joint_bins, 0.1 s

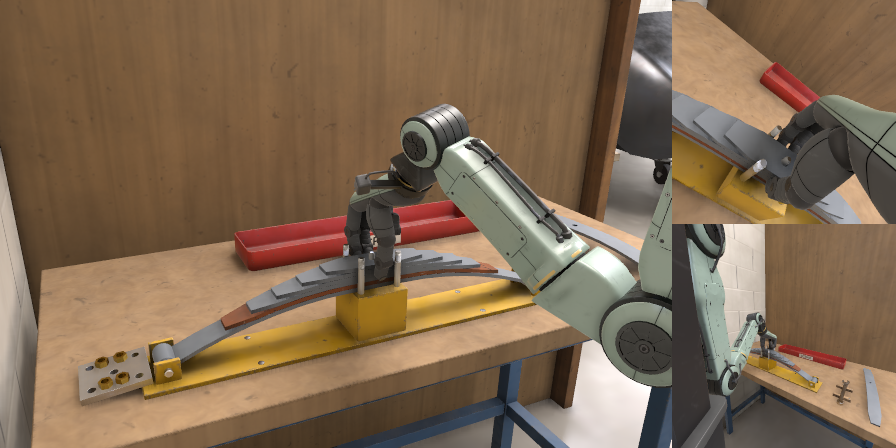R joints 8 0 125 -14 -89 19, 535 -96 122, 2 -1 -100, 85 -52 3, 39, tips 20 27 148, 31 84 150, 8 85 150, -13 51 68. Torso joints 734. Base. Camera 85 653 516, 53 -77 -35, -82 -57 0

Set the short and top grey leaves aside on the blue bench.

128 129 129 128 126 128 53 128 128 128 128 128 128 128 128 128 128 128 128 128 128 128 128
